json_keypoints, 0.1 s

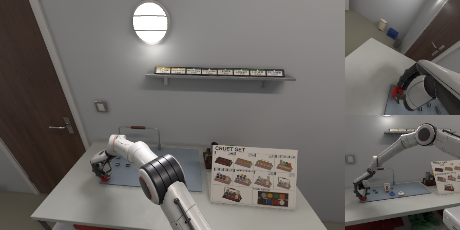R 586 613 46, -1 -1 -100, 27 96 -1, 21, tips 22 46 177, 34 87 178, 9 87 178, -14 57 93, -30 55 85. Base. Camera 33 167 784, 87 7 -49, 8 -100 0
{"arm": {"points": [586.4, 614.0, 165.6, 580.1, 593.7, 45.7, 591.0, 632.8, 45.4], "thumb": [21.5, 45.6, 176.5], "index": [33.6, 87.3, 178.0], "middle": [8.9, 87.5, 178.1], "ring": [-13.7, 57.2, 93.3], "little": [-30.1, 55.4, 84.7]}, "base": [0.0, 0.0, 0.000]}

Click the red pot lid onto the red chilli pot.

{"arm": {"points": [586.3, 614.2, 166.3, 580.4, 594.9, 46.4, 590.7, 632.2, 46.1], "thumb": [21.5, 48.1, 176.5], "index": [33.5, 84.8, 178.0], "middle": [8.8, 85.0, 178.1], "ring": [-14.5, 56.9, 93.1], "little": [-29.7, 55.3, 84.6]}, "base": [0.0, 0.1, 0.000]}
